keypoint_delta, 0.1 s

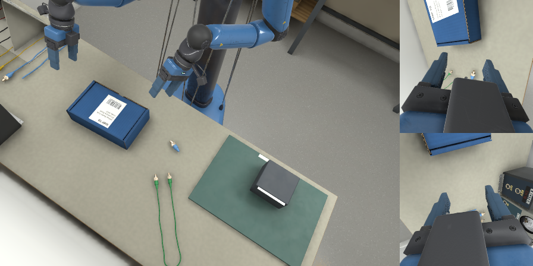R -353 773 612, -16 93 -33, -43 -37 -82, 70. L -24 783 523, -47 81 -36, 64 59 49, 70. Base. Camera 1754, 12 89 43, 99 -13 0

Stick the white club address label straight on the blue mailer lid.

R501500500498500500498501500 L500501499500499500500499499 B500500500
